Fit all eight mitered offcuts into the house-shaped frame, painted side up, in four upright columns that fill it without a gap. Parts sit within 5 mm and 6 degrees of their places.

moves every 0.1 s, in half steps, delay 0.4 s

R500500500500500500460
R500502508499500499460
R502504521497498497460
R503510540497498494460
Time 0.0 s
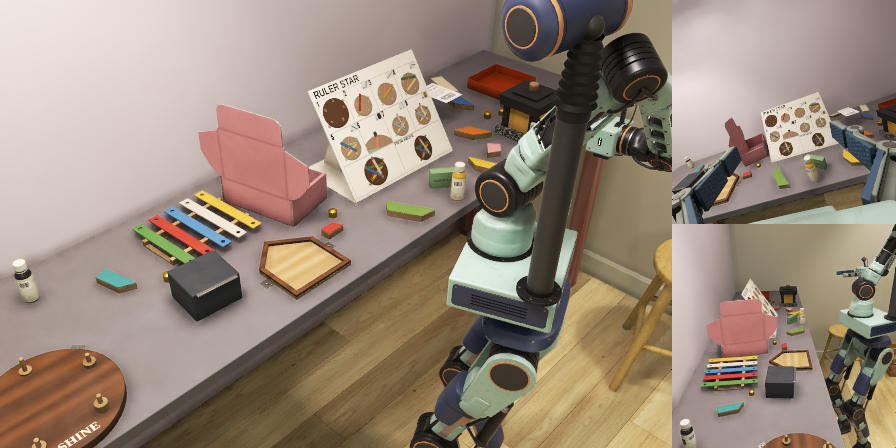C536 R621694618428507569569510572138e626625533

R506516559494498492460
R506520576493496490460
R505522592491494489463
R507526599491496486500
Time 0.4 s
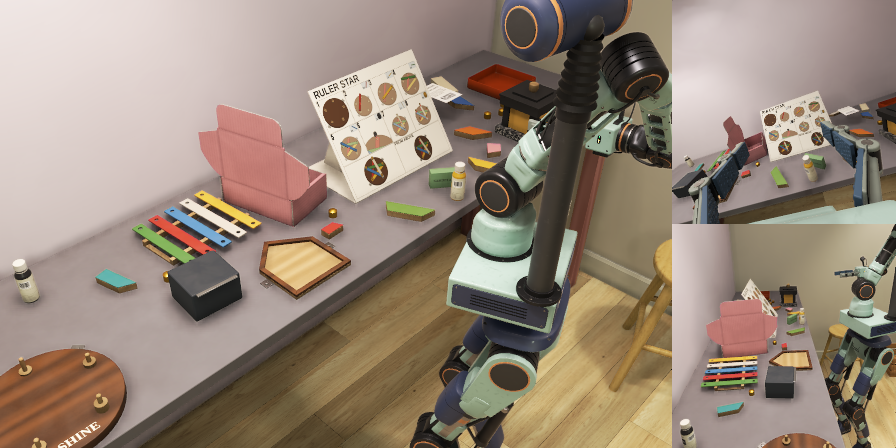C536 R622695622427509568568509572111e627625534

R508528603490496485500
R508528600490496485500
R508528600490496485500e532514570
R505530600491496483500e528514578
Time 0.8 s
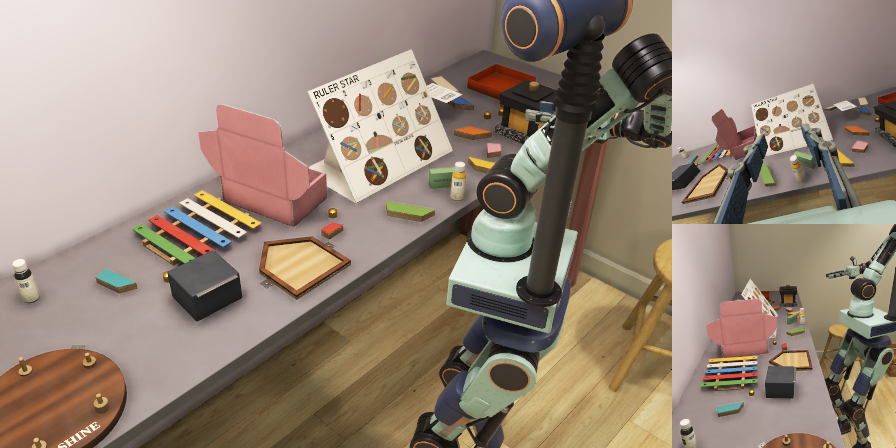C536 R623700642425520563565508575052e638629543

R505530600491496483500
R505532600491496483500
R504534599491496483500
R501536596491496483500e516534580
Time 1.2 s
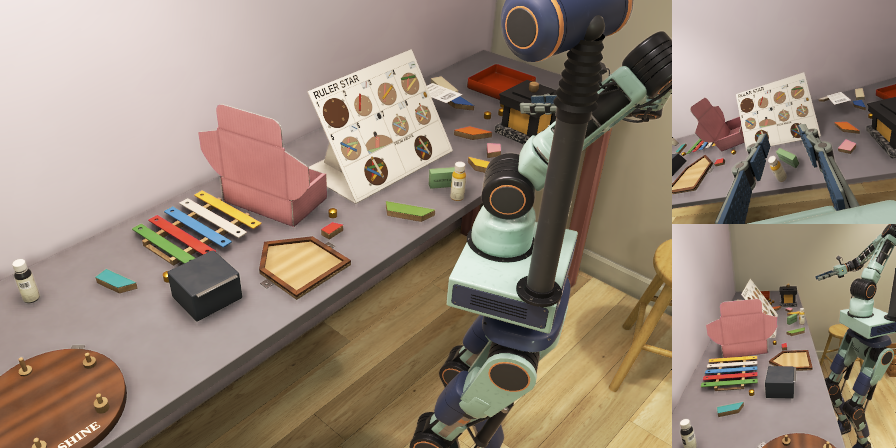C536 R625707664425533557562506578052e647633559

R500540598491496483500e519542580
R498544596491494480500e519548580
R495550593491494480500e508548586
R490558585491494480500e499550586
